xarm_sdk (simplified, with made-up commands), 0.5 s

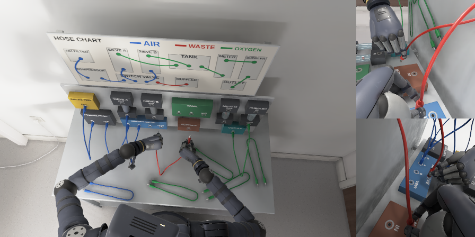R 535 -184 132, 95 -17 -28, 18 98 0, 2, tips 18 33 124, 16 55 125, 7 45 63, -10 43 56, -22 42 51. L 564 -24 139, 75 -17 -65, 22 98 0, 2, tips 15 -34 124, 16 -56 126, 6 -45 63, -10 -43 56, -22 -42 51. Base. Camera 69 -112 1442, 42 -2 -91, -5 -100 -1
right.set_servo_cartesian([535.0, -184.0, 131.6, -179.2, 74.0, 170.7])
right.set_gripper_position(20)
right.move_thumb(17.5, 32.7, 123.8)
right.move_index(16.2, 54.8, 125.4)
right.move_middle(6.7, 45.1, 63.1)
right.move_ring(-9.9, 43.2, 55.6)
right.move_little(-22.0, 42.2, 50.5)
left.set_servo_cartesian([564.3, -24.0, 139.3, -180.0, 49.8, 167.4])
left.set_gripper_position(14)
left.move_thumb(15.1, -33.7, 124.0)
left.move_index(16.2, -55.7, 125.6)
left.move_middle(6.3, -44.8, 62.7)
left.move_ring(-10.3, -42.8, 55.8)
left.move_little(-21.9, -41.8, 50.8)
base.move(0.0, 0.0, 0.0)

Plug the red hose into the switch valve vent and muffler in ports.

right.set_servo_cartesian([534.8, -183.4, 132.0, -179.4, 73.9, 170.4])
right.set_gripper_position(0)
right.move_thumb(19.7, 61.8, 110.8)
right.move_index(22.2, 27.5, 110.9)
right.move_middle(6.7, 45.0, 63.0)
right.move_ring(-10.1, 43.4, 55.5)
right.move_little(-21.4, 41.7, 50.9)
left.set_servo_cartesian([564.6, -24.5, 134.5, -179.9, 49.8, 167.4])
left.set_gripper_position(0)
left.move_thumb(18.9, -62.8, 111.9)
left.move_index(22.0, -25.1, 109.6)
left.move_middle(6.2, -44.8, 62.6)
left.move_ring(-10.5, -43.1, 55.6)
left.move_little(-21.5, -41.7, 50.7)
